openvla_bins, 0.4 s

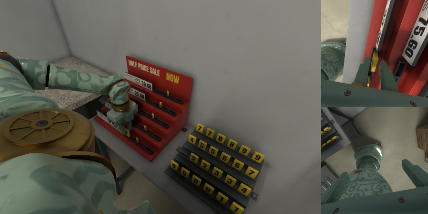R 286 147 16, 0 78 62, 56 51 -65, 110. L -146 96 670, 2 78 62, 62 -50 61, 22. Base. Head 56 38. Camera 552, 0 -78 -62

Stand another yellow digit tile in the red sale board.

128 128 128 128 128 128 255 134 102 105 128 128 128 51 128 128 128 128 128
